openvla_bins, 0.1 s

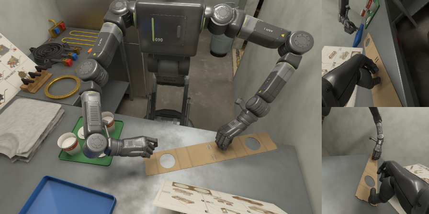R -53 179 741, 41 52 75, 89 -41 -20, 30, tips 15 16 107, 16 78 108, 6 43 74, -10 40 66, -22 39 59. L 289 171 828, -1 88 48, 98 -9 18, 16, tips 14 -32 124, 20 -64 126, 4 -62 125, -12 -63 122, -28 -65 109. Base. Camera 763, 0 -65 -76

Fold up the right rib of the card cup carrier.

125 135 141 126 123 132 79 128 128 128 128 128 128 128 128 128 128 128 128 128 128 128 128 128 128 128 128 128 65 128 128 128 128 128 128 128 128 128 128 128 128 128 128 128 128 128 128
